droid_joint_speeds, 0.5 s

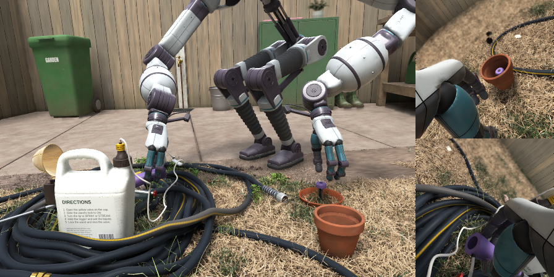R joints 88 11 -84 73 20 -38 20, 765 183 163, 20 -9 -98, 55 83 3, 26, tips 9 35 151, 32 78 154, 5 85 155. L joints 0 54 -10 114 -13 -66 117, 356 533 165, 2 4 -100, -46 -89 -4, 56, tips 21 -20 153, 30 -96 155, 6 -96 155. Torso joints 88. Camera 1160 1026 494, -57 -79 -23, -80 60 -4

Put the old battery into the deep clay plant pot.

[0.00, 0.00, 0.00, -0.01, 0.00, 0.00, 0.00, 0.90, 0.009, 0.001, -0.001, 0.001, -0.006, -0.003, 0.000, 0.000, 0.000, -0.15, -0.20, -0.16, 0.09, -0.37, -0.07, 0.12, 0.53, 0.000, 0.000, 0.000, 0.000, 0.000, 0.000, 0.000, 0.000, 0.000, 0.002]
